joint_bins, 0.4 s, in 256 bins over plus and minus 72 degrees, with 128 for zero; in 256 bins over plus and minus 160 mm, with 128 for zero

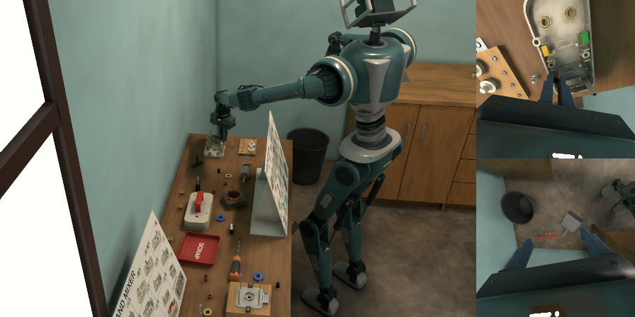R joints 60 59 -69 69 -103 81 -48, 498 -460 130, -1 -1 -100, -83 55 1, 92. L joints 68 33 -95 57 -97 65 127, 551 277 37, 0 -1 -100, 98 18 0, 10. Torso joints 473. Base. Camera -883 1634 1275, 58 -59 -56, -70 -71 2

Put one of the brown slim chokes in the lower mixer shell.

128 128 128 128 128 128 128 214 127 127 128 125 128 127 127 1 128 128 128 128
